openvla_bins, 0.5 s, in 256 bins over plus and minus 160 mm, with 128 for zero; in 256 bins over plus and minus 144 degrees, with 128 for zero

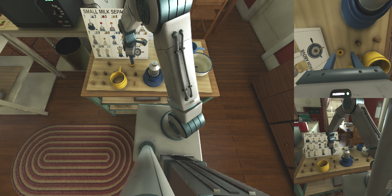R -95 -269 721, 1 37 93, -10 93 -37, 48. Base. Head 3 69. Camera 678, 0 -36 -93

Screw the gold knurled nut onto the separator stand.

116 134 163 128 125 118 112 128 128 128 128 128
